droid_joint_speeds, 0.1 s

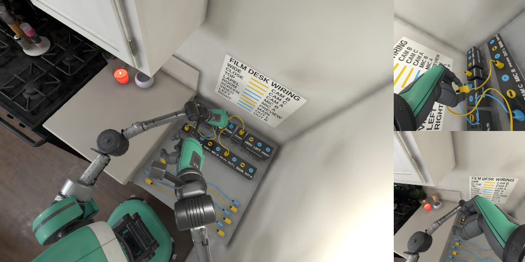R joints 136 7 -56 57 98 -84 62, 474 119 509, -20 64 -74, 95 30 0, 16, tips 15 25 124, 15 69 125, 6 43 74, -10 40 66, -22 39 59. L joints 113 26 -89 48 104 -49 -38, 781 144 163, 38 5 -92, -59 78 -21, 7, tips 16 -31 124, 16 -61 126, 7 -45 63, -10 -43 56, -22 -42 50. Torso joints 170. Base. Camera 400 -21 1028, 29 23 -93, 77 -63 8

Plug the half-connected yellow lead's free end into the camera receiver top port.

[0.00, 0.01, 0.00, 0.00, 0.00, 0.00, 0.00, 0.83, 0.000, 0.000, 0.000, 0.000, 0.000, 0.000, 0.000, 0.000, 0.000, 0.000, 0.000, 0.000, 0.000, 0.000, 0.000, -0.16, 0.00, 0.19, -0.30, 0.00, 0.05, -1.04, 1.00, 0.000, 0.000, 0.000, 0.000, 0.000, 0.000, 0.000, 0.000, 0.000, 0.000, 0.000, 0.000, 0.000, 0.000, 0.000, 0.000, 0.000, 0.000, 0.00]
